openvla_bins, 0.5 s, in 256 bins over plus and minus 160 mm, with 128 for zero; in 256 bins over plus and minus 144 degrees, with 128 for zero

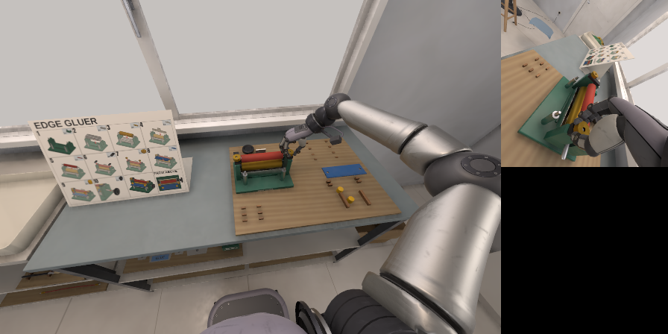R 144 -49 595, 0 67 74, -99 -8 7, 14, tips 12 27 103, 21 47 104, 6 59 107, -9 36 48. Base. Head -8 49. Camera 1331, 0 -66 -75

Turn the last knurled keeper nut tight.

127 129 128 128 127 127 2 126 127 128 128 128 128 129 134 131 128 128 128 128 128 128 128 128
